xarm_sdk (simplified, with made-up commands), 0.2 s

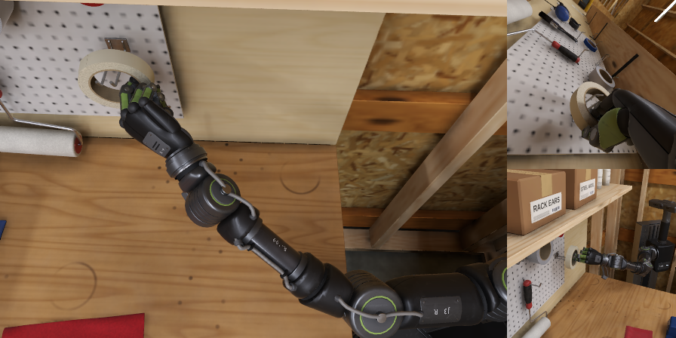R 322 -775 305, -64 -77 0, 66 -56 50, 10, tips 16 38 112, 24 63 113, 7 65 114, -12 48 55, -26 46 51. Camera 488 -360 806, -34 -34 -88, -73 69 2
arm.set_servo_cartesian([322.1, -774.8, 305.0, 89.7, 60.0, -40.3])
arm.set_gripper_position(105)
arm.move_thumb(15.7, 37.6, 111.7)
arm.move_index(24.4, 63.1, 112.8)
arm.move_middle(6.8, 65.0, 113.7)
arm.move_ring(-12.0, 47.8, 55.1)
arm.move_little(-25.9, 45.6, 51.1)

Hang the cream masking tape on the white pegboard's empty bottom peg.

arm.set_servo_cartesian([311.7, -788.6, 299.6, 89.6, 59.9, -40.3])
arm.set_gripper_position(0)
arm.move_thumb(21.0, 66.6, 96.6)
arm.move_index(24.0, 50.2, 109.0)
arm.move_middle(5.5, 47.7, 105.7)
arm.move_ring(-12.0, 47.1, 55.2)
arm.move_little(-25.7, 44.9, 51.1)
